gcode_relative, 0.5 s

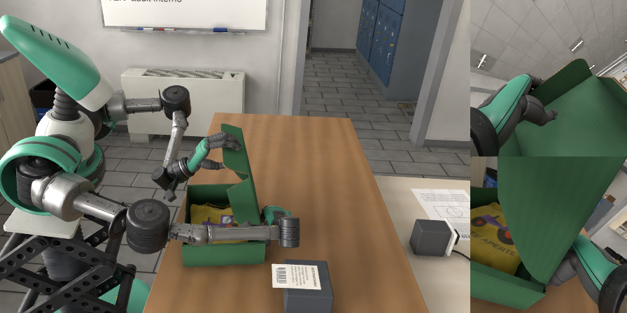R 631 -152 849, -11 37 -92, 8 93 36, 65, tips 15 6 125, 21 86 126, 4 86 125, -12 87 122, -28 89 109. L 544 -101 1079, 100 -3 -8, -7 3 -100, 32, tips 15 -25 124, 21 -72 125, 4 -72 124, -12 -73 120, -28 -75 109. Base. Camera 482 -1020 1597, 6 87 -49, 100 -6 1

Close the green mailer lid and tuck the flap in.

T1 G91 G1 X0.0 Y0.0 Z0.0 A0.0 B0.0 C0.0 S64.4
T1 M100 (thumb) 0.0 1.5 -0.5
T2 G91 G1 X-5.0 Y-0.1 Z-9.3 A-0.4 B0.7 C0.1 S43.8
T2 M100 (thumb) -0.3 5.0 0.1
T2 M100 (index) 0.1 -6.9 0.5
T2 M100 (middle) -0.1 -4.3 0.9
T2 M100 (ring) -0.8 -4.5 1.1
T2 M100 (little) 0.5 -6.2 -0.2
